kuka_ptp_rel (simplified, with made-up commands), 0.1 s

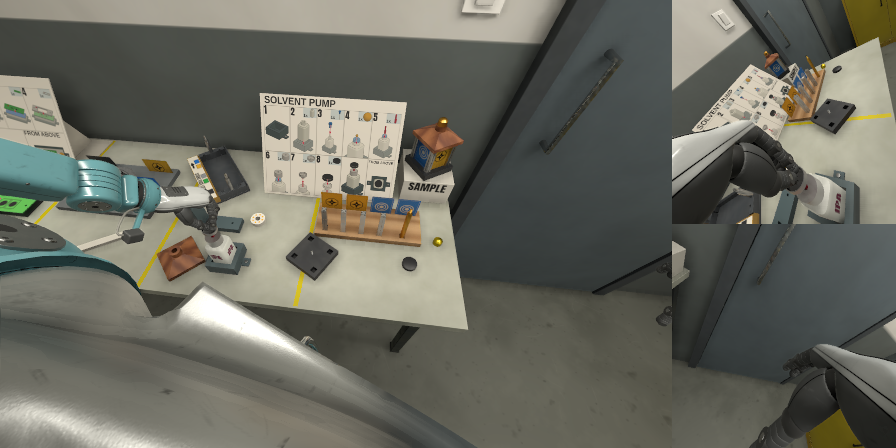R joints 87 61 -107 88 -125 42 -123, 553 -402 203, 0 0 -100, 98 -17 0, 96, tips 15 -12 123, 24 105 124, 6 106 125. L joints 30 107 -82 116 43 4 35, 274 471 168, 3 -1 -100, -95 32 -3, 0, tips 15 -41 124, 24 -49 125, 6 -50 125. Torso joints 431. Base. Camera 96 34 678, 51 29 -81, 49 -87 0

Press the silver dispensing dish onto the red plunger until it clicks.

L: PTP_REL {A1 1.26, A2 -0.43, A3 -1.49, A4 -0.45, A5 0.05, A6 0.10, A7 -0.52}
